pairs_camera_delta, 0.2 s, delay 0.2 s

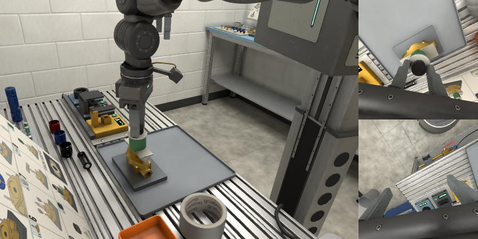R -59 -315 980, -6 88 48, 28 47 -83, 110. L -99 18 647, -6 88 47, -14 46 -88, 35. Base. Camera 1325, 6 -88 -48

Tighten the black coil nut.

R: position x=+0 y=+0 z=+0 | L: position x=+0 y=-1 z=-1 rotation rx=+0.8 ry=-14.3 rz=-7.7 grip=-35 | base forward=+0 left=+0 turn_left=+0.0
